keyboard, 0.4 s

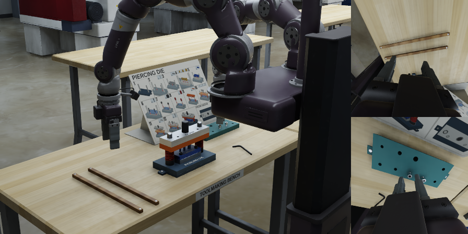R 189 675 1896, 0 100 -1, 24 1 97, 29. L -202 551 1361, -1 100 0, -41 -1 91, 70. Base. Camera 736, 0 33 94, 100 0 0

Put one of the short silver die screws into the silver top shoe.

R> d1 f3 w1 L> w1
